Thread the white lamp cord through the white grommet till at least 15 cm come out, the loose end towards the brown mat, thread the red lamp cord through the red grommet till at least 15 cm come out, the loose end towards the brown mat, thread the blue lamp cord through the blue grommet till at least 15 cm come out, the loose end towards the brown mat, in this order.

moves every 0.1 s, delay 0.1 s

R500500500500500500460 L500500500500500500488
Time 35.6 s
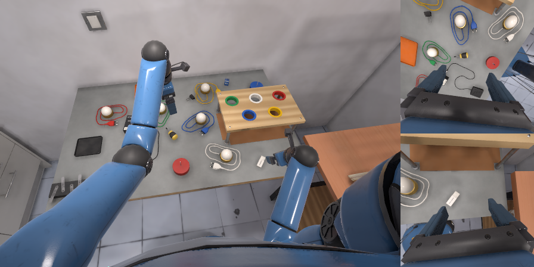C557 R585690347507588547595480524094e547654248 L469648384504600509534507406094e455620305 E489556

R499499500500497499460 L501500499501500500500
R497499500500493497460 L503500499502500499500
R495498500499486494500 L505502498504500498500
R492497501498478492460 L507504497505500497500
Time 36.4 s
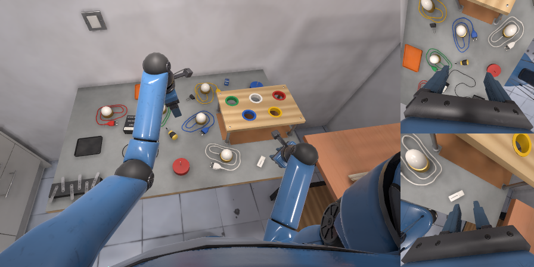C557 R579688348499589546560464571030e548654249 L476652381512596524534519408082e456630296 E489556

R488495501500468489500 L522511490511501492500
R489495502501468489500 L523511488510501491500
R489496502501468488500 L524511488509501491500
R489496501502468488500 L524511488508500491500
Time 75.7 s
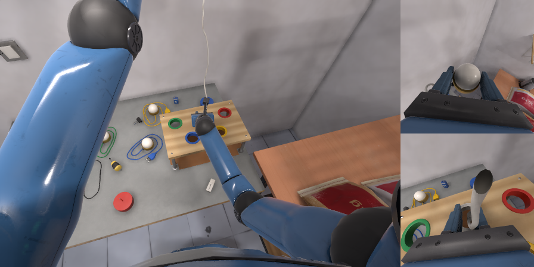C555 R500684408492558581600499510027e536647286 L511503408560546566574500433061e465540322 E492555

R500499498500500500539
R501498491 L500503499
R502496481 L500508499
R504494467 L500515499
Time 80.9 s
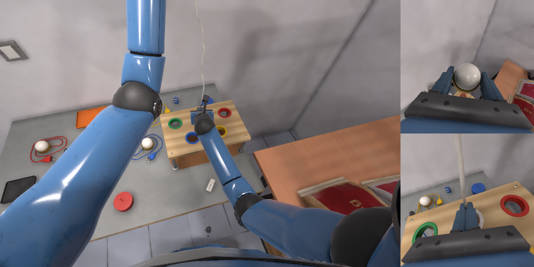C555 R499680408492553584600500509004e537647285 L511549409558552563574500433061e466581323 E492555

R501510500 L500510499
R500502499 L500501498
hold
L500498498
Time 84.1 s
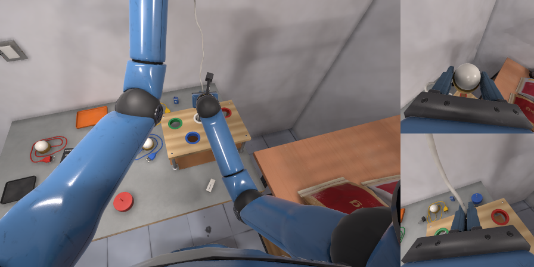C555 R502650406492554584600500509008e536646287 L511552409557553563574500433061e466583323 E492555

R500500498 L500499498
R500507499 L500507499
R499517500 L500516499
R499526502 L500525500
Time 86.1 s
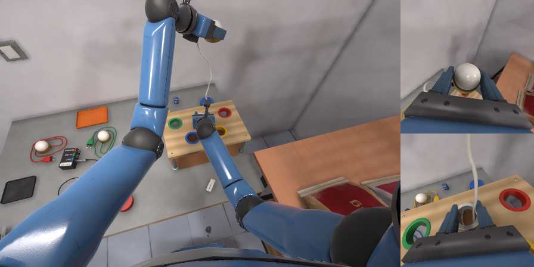C555 R501682405492554584600500509040e538648283 L511584409557553563574500433061e464607314 E492555

R508487455 L501499497
R517478452503501501500 L504502490502501499500
R527471456504503502500 L508506482505502498500
R541474467502506501500 L514513472508503498500
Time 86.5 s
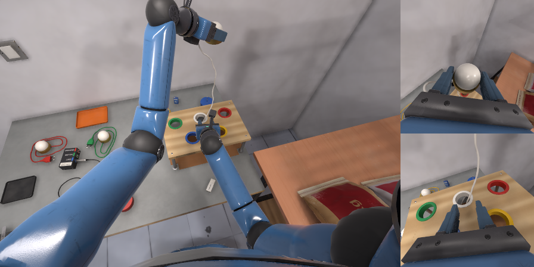C555 R509673384493551586600501507040e547654262 L513586405559550564573501432061e464612312 E492555

R553480478500509500500 L519520462510505497500
R559484484499512500500 L523525456510506496500
R561486486498513500500 L524527453509507496500
R562487487498514499500 L524529451508507496500
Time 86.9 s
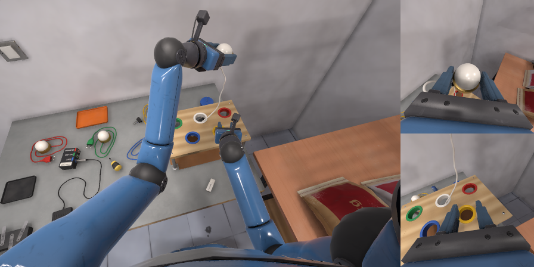C555 R529667377504551586600502494040e551655254 L521594390565539565568507427061e465626300 E492555

R563487486498515499500 L524531451506507497500
R563486486498515500500 L523533453504507498500
R563487485498516500500 L522536455503507498500
R563487486498516500500 L521539456501507498500
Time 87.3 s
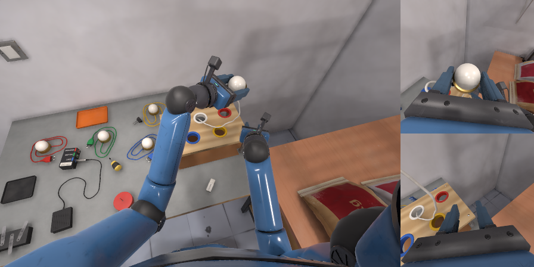C555 R560660370524554580596501470040e552655248 L533611367574531560560511421061e463644276 E492555

R562487486498516500500 L519540458500506499500
R559487486498516500500 L517543460499506500500
R554488487499515500500 L516547463498506501500
R541491491499511500500 L512551470497504502500
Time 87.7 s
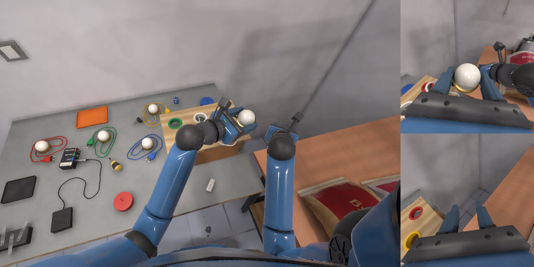C555 R582656365539557573588501452040e551655249 L540628351578531554554510416061e459650262 E492555

R527494494499507500500 L508555476496503503500
R514496497499504499500 L504559484494502504500
R504498499500502499500 L501561489494500504500
L499562492494499504500
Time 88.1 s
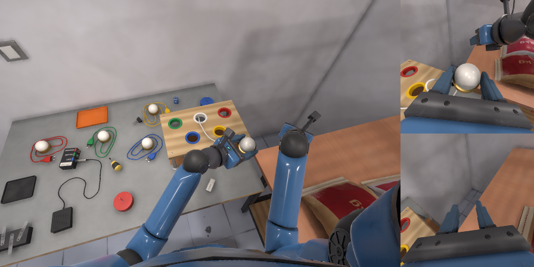C555 R592653363546557568583500445040e551655252 L543657342578540548550506414061e453654249 E492555

R500500500 L498562492494499505500
L498561492494499505500
L499561492494499505500
L499558493495500506500
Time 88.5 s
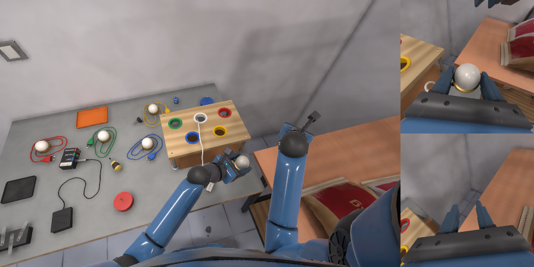C555 R592654363546557568583500444040e552655252 L543681339575548546551502414061e452654247 E492555

L498552493495500506500
L498539495496499504500
L499525496497499503500
L499511498
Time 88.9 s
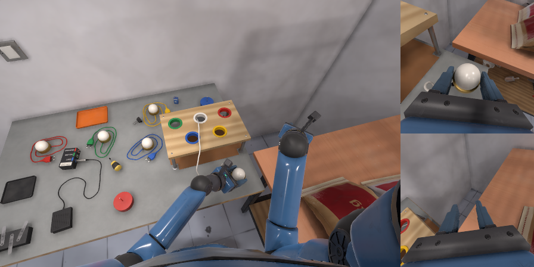C555 R592654363546557568583500444040e551655252 L542703336570557542552500414061e454654248 E492555

hold
hold
hold
L508499502500502499500
L516500505500503499500
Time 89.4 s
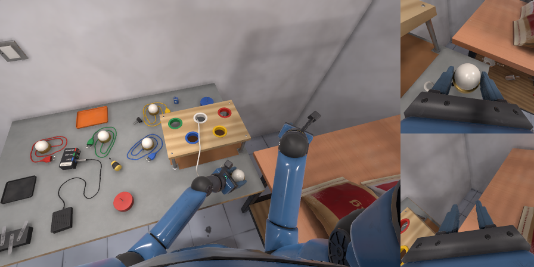C555 R592654363546557568583500444040e552655252 L543704336570558542551500414061e455654250 E492555

L525501508501504500500
L530503509501506500500
L528510508500506500500
L521518506500504500500
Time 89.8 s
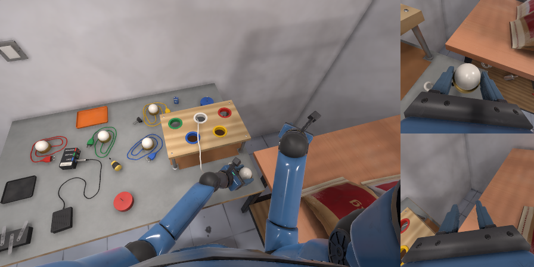C555 R592654363546557568583500444040e552655252 L553705339573557538546500411061e461651257 E492555

L511522503
L503522500
L499518499
L499512499
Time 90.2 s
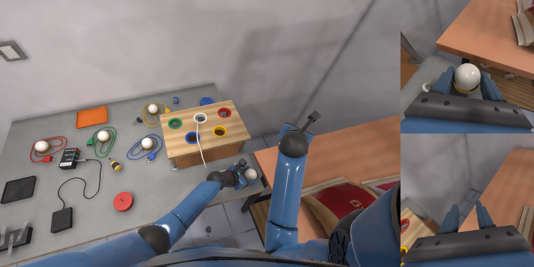C555 R592654363546557568583500444040e551655252 L558715341574557535543500410061e468647265 E492555

hold
L499501500
hold
hold
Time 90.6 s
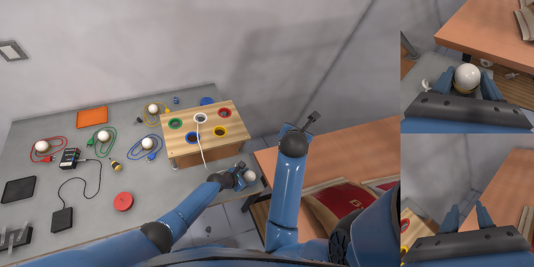C555 R592654363546557568583500444040e551655252 L558717341574557535543500410061e469647266 E492555

L500500499500500500519
hold
hold
hold
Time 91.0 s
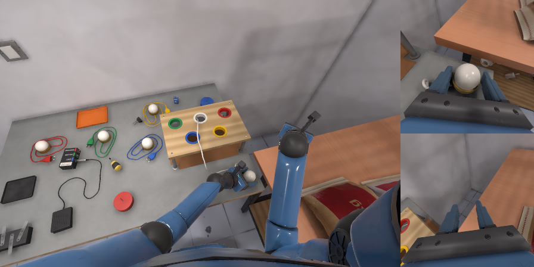C555 R592654363546557568583500444040e552655252 L558717341574557535543501410075e469647266 E492555

R499500500500500501540 L499499499
R495499502502502504540 L497491499
R490497504506504509540 L494482497
R482496506510506515540 L488468494501501500500
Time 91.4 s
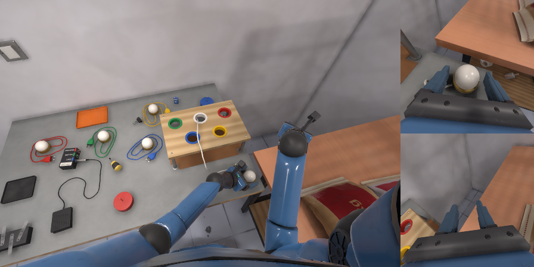C555 R590653364544557569581508442057e551655252 L557713340574557535543500410080e466648263 E492555

R475495508513508521500 L484456492504503501500
R471494510514510526500 L482450490513509503500
R469493512514511528500 L482450489522514505500
R469494512513511529500 L483452489526517506500
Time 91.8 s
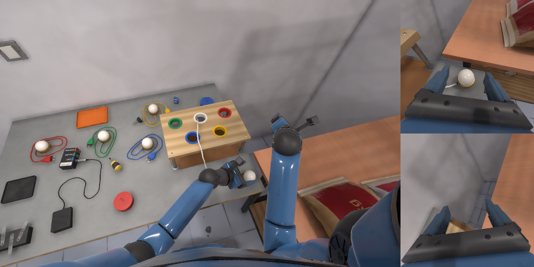C555 R580651368535557575565542437082e552655253 L551696337576555536534514407080e459652255 E492555

R468494512513511530500 L484455490528518507460
R469494512511511531500 L485456490529517508460
R469494512510511531500 L485457490530517508460
R469494512509511531500 L482460494530516509500
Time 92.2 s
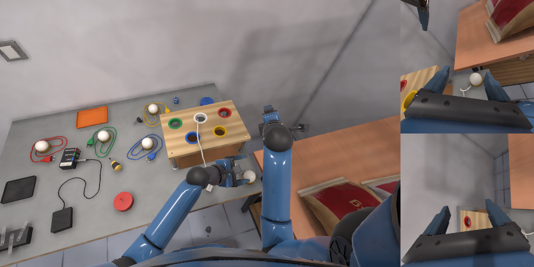C555 R564648373521556580521578441082e551655256 L542674332579547538503560420075e450655244 E492555

R468494511507511532500 L477464500529514511460
R468493511506511532500 L469470513528511514470
R468494511505511532500 L461478524528509517500
R469494512504511532500 L457482530528509519500
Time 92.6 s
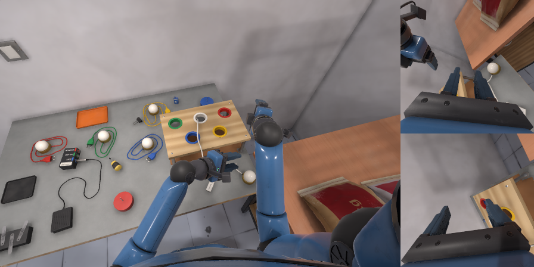C555 R550646379508555583472582449082e551655261 L529660337577546544475585454030e448655243 E492555

R469494512502511532500 L455483533527509520500
R469494511501511532500 L454484534525509521500
R468494511500511532500 L454484533525509522500
R469493511499511532500 L454484533524509523500
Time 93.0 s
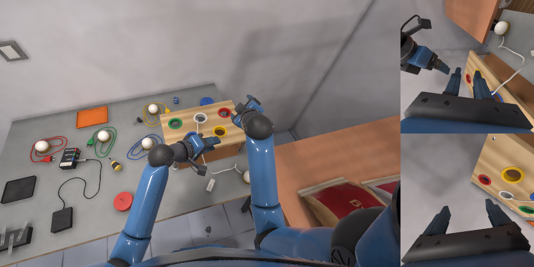C555 R536643384496554584429558460082e549654267 L509653351569550553444583494030e448654248 E492555

R469493510498511532500 L454483533523510524500
R469494510497511532500 L453483533521511525500
R469495510495511532500 L453484533519511525500
R469494510494511532500 L453484533518512526500
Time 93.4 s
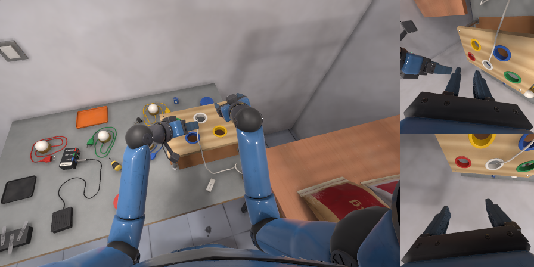C555 R523640388484553583405514473082e547652274 L488646365559555559421554528030e447652260 E492555

R469494510493511532500 L453484533517514526500
R469494510492512531500 L453483532515515527500
R469493510491512531500 L452483532513516527500
R469493510490512531500 L451484532511518527500
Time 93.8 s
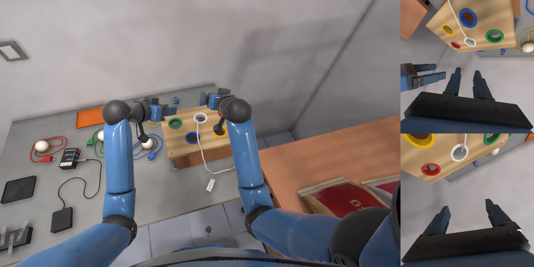C555 R510638392475553581405472489082e544651279 L470639377550562561416516553030e444648272 E492555

R470494510489512530500 L451484532509520526500
R470494510488511529500 L451483532507521525500
R470494510487511529500 L451483531504523524500
R470494509486512528500 L453484529499524520500
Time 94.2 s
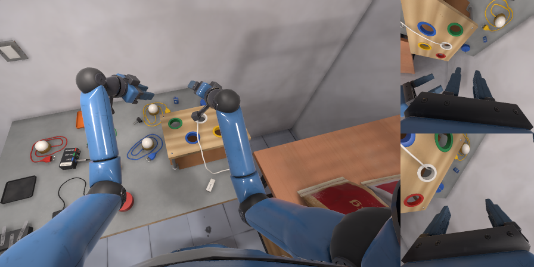C555 R495635397464553576431429517082e539646288 L445631393542574552443477579030e433632296 E492555

R472494508485512526500 L456485527494524516500
R476495507487510522500 L467488519490519509500
R480496506489509519500 L479492510487513503500
R482496505489508517500 L486495506486510501500
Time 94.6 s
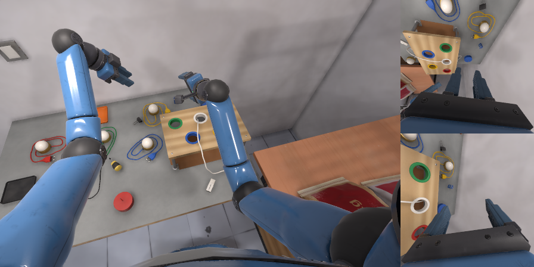C555 R485634401457555572463417542082e535643294 L431627402543586528472483594030e425608314 E492555

R480495506487509518500 L489495503487508500500
R475495507484511522500 L493496501488505499500
R471494508482513524500 L496498500492502499500
R471494509480514524500
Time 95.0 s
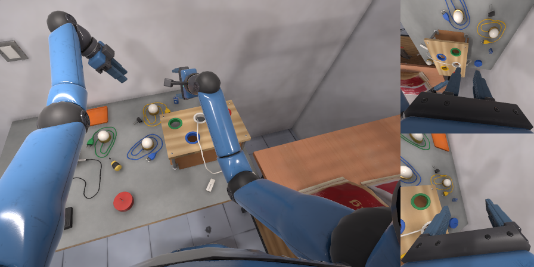C555 R473632404451556566498423564082e530638301 L427625403546588510481500598030e421588321 E492555

R471494509479514523500 L500501500499500500500
R471494508478514522500
R472494508477515520500
R473495508477515519500
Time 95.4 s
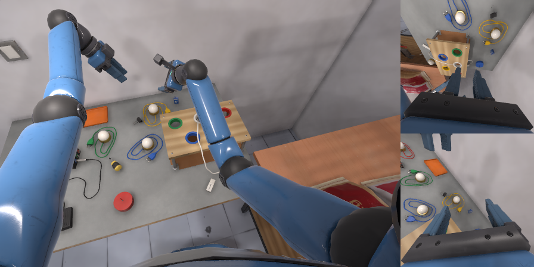C555 R461629408445560558536454581082e524629309 L427625403546588509481501598030e421587322 E492555

R473495507477515518500
R475495507478514516500
R481496506482512512500
R487497504487508508500
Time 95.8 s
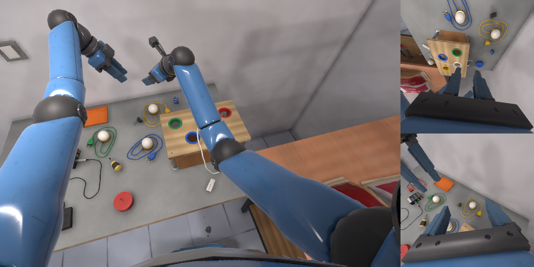C555 R450628411442565550560492580082e519619316 L427625403546588509481500598030e421587322 E492555

R493498501492504505500 L500499499
R498498499497502502500
hold
hold
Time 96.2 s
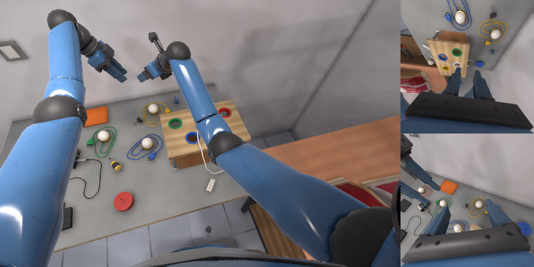C555 R448627412441566547563501578082e517617317 L427625403546588509481500598030e421587322 E492555

R500500500
B500501500
B500505500
B499511500
B499517500
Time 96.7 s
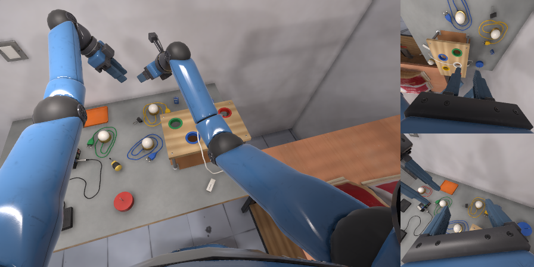C555 R448627412441565547563501578082e517617317 L427625403546588509481500598030e420587321 E492555

B498523501
B498529501
B498533501
B498537501
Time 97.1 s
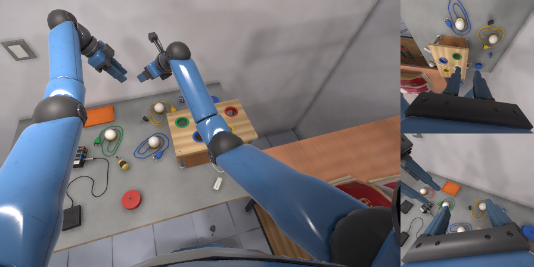C555 R448627412441565547563500578082e515617317 L427625403546588509481500598030e419587321 E492555

B497542502
B496546502
B496549502
B496552502
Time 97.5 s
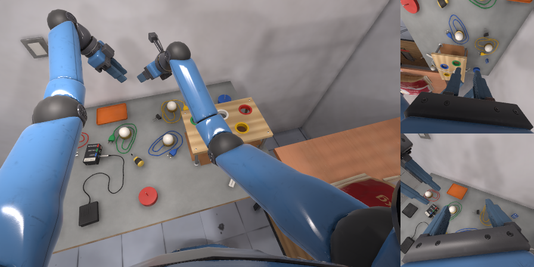C555 R448627412441565547563501578082e514617317 L427625403546588509481501598030e418587321 E492555

B496556502
B496557502
B496559502
B496560502
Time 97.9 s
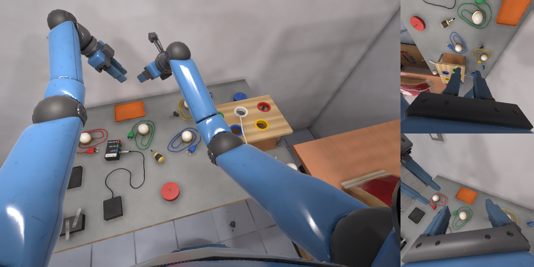C555 R448627412441565547563500578082e514617317 L427625403546588509481500598030e418587321 E492555

B496560502
B495560502
B495560502
B496559502
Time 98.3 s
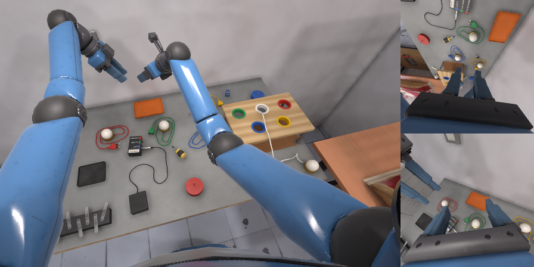C555 R448627412441565547563500578082e517617317 L427625403546588509481501598030e421587321 E492555

B496556502
B496555502
B496552502
B497549502
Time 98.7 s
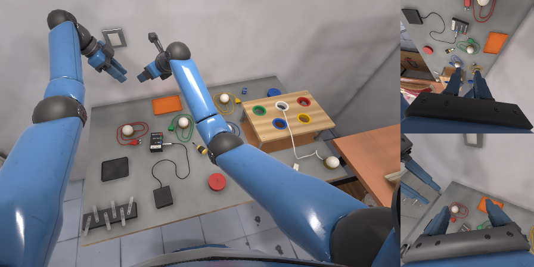C555 R448627412441565548563500578082e515617317 L427625403546588509480500598030e419587321 E492555

B497544502
B497541501
B497536501
B497532501
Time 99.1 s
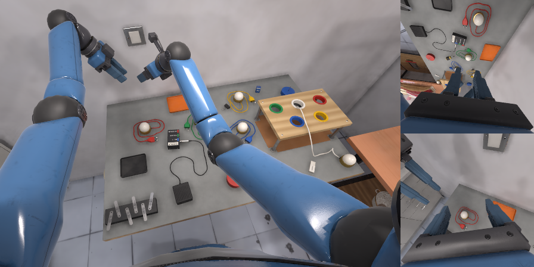C555 R448627412441566548563500578082e516617317 L427625403546588509481500598030e420587321 E492555

B498527501
B499522501
B499516501
B499510500
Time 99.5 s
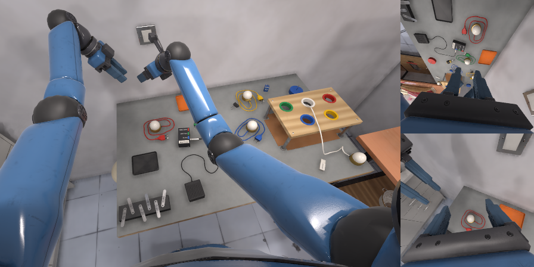C555 R448627412441566548563500578082e517617318 L427625403546588509481500598030e421587322 E492555

hold
hold
hold
hold
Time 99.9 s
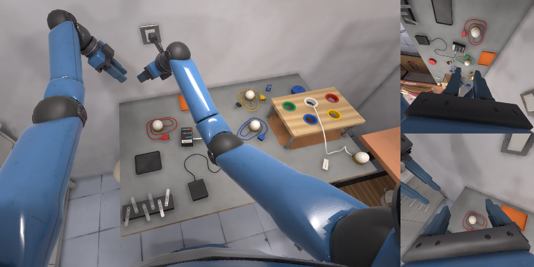C555 R448627412441565548563500578082e518617318 L427625403546588509481500598030e421587322 E492555

hold
hold
hold
hold
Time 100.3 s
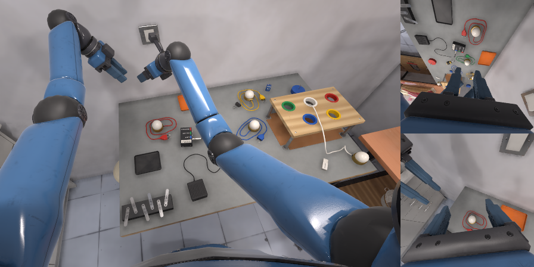C555 R448627412441565547563500578082e517617317 L427625403546588509481500598030e421587322 E492555

hold
hold
R501500500 L501500500
R500503500e500503500 L500503500e500503500
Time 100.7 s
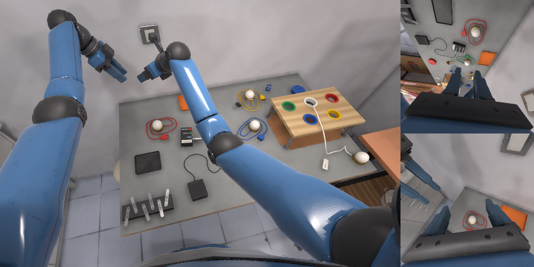C555 R448627412441565547563500578082e517617318 L427625403546588509481500598030e421587322 E492555

R499507499e500508500 L499507499e500508500
R499511499e500512500 L499511499e500513500
R500515500e500516500 L500515500e500516500
R501519500e500519500 L501519500e500519500
